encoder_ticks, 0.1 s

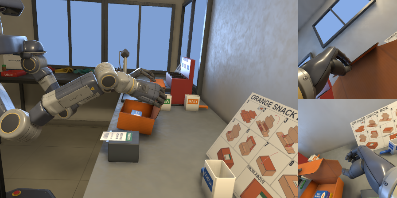R joints 27 69 -38 63 65 -57 48, 725 -134 1005, 23 84 -50, 96 -26 0, 30, tips 15 24 124, 21 70 125, 4 70 125, -12 70 122, -28 73 109. L joints -1 37 -10 84 -23 -15 21, 721 131 1013, 94 -1 -33, -33 10 -94, 3, tips 15 -37 124, 20 -56 127, 4 -54 125, -13 -51 122, -28 -51 109. Torso joints 441. Base. Camera 699 -956 1204, 1 97 -25, 100 1 6
2358,2828,1621,2766,2788,1398,2591,30,15,24,124,21,70,125,4,70,125,-12,70,122,-28,73,109,2042,2465,1939,3008,1784,1880,2288,3,15,-37,124,20,-56,127,4,-54,125,-13,-51,122,-28,-51,109,441,0,0,2048

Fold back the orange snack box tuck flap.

2358,2827,1621,2767,2788,1398,2591,31,15,24,124,21,70,125,4,69,125,-12,71,122,-28,73,109,2108,2507,1842,3045,1871,1744,2264,10,15,-33,123,20,-62,127,4,-58,124,-13,-55,122,-28,-56,109,442,0,0,2048
